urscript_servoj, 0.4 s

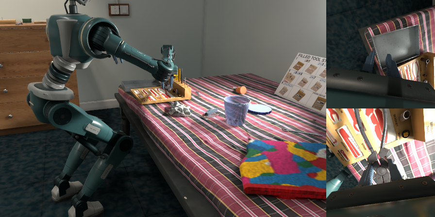R joints 53 33 -57 94 60 -102 -12, 479 -175 107, 0 0 -100, 87 -49 0, 37. L joints 56 69 -59 118 65 -81 85, 459 313 181, 34 0 -94, 60 -77 22, 28. Torso joints 201. Base. Camera -592 -1440 575, 60 73 -34, 77 -64 0
servoj([0.9285, 0.5845, -0.9878, 1.6434, 1.0558, -1.7738, -0.2055]) # right
rq_move(168) # right
servoj([0.9853, 1.1969, -1.0236, 2.0529, 1.1342, -1.4157, 1.4912]) # left
rq_move(189) # left
set_torso([0.201])
set_base([0.000, 0.000, 0.0000])

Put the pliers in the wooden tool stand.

servoj([1.0272, 0.3088, -1.0704, 1.2784, 0.9852, -1.6900, -0.3680]) # right
rq_move(191) # right
servoj([0.9845, 1.1981, -1.0234, 2.0533, 1.1349, -1.4137, 1.4907]) # left
set_base([0.000, 0.000, -0.0004])
